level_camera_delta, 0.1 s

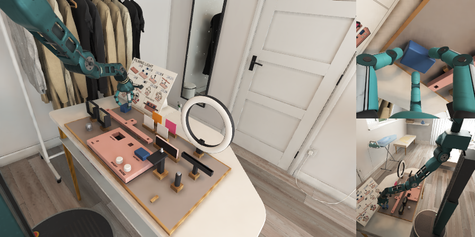R -263 537 1029, 0 100 0, -44 0 -90, 54, tips 0 -35 153, 31 18 153, -31 18 152. Base. Camera 595, 6 51 86, 99 -11 0

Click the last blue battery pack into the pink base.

R500505500500500500491t500506500i495497500m503498500 B500500500
